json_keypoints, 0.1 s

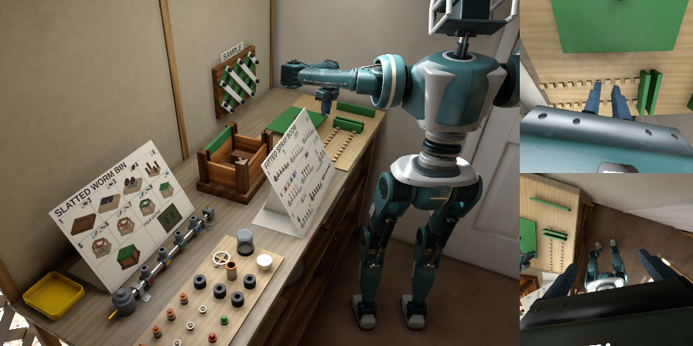R 404 -103 1332, 0 0 -100, 0 -100 0, 110. L 368 356 983, 0 0 -100, 69 -72 0, 20. Base. Camera -1241 632 1835, 80 1 -59, 1 -100 -1
{"right": {"points": [403.8, -102.8, 1452.1, 404.1, -37.8, 1332.0, 403.9, -167.8, 1332.1]}, "left": {"points": [368.8, 355.4, 1103.2, 382.1, 341.3, 983.2, 354.5, 370.0, 983.3]}, "base": [0.0, 0.0, 0.000]}

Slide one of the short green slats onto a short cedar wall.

{"right": {"points": [404.0, -103.1, 1451.9, 404.2, -38.0, 1331.9, 404.0, -168.0, 1331.9]}, "left": {"points": [393.1, 310.6, 1096.2, 408.0, 298.3, 976.2, 377.2, 323.4, 976.3]}}
